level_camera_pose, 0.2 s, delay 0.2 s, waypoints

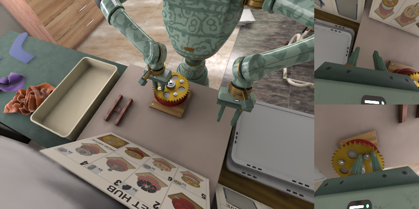R -44 607 432, 1 100 0, -89 1 46, 25. L 210 569 239, -15 90 -41, -94 0 35, 40. Base. Camera 755, -8 87 49, 100 9 0
R489652358501600500411501546025 L552642310485590459406500535040 B500500500

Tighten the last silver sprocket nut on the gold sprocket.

R489644358501600500411501545025 L552642310485590459407501536040
